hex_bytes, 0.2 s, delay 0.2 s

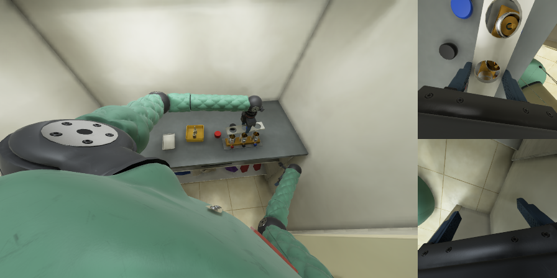R 567 1101 351, 0 100 0, 78 0 62, 110. L 241 726 583, 0 100 1, 22 1 -98, 59. Base. Head 34 55. Camera 1678, 0 83 56, 100 0 0

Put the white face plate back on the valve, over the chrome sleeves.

8008008008008008000007F88098BF80A7FE8098DD800800800800800
